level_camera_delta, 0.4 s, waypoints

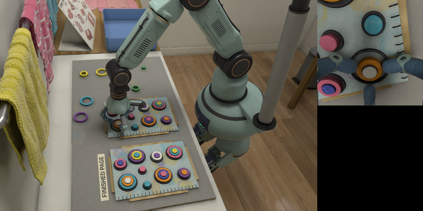R -88 808 744, -1 100 0, -55 -1 -83, 41, tips 0 -29 132, 24 14 132, -25 13 132. Base. Camera 839, 6 68 73, 100 -9 0

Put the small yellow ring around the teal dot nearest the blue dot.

R477478537500500500499t500501500i500500500m500501500 B500500500
